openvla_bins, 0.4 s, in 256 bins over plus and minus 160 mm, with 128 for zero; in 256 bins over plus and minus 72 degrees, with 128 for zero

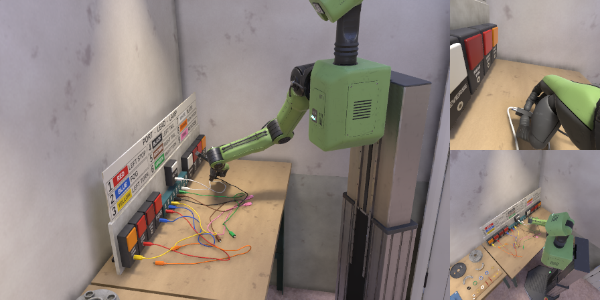R -49 133 1864, -26 77 58, 51 -40 77, 2, tips 18 34 106, 19 58 108, 7 44 65, -11 43 57. Base. Camera 877, -4 -92 -39

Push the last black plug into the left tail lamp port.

103 107 72 126 125 132 0 128 133 126 129 124 126 128 128 127 128 128 127 128 128 128
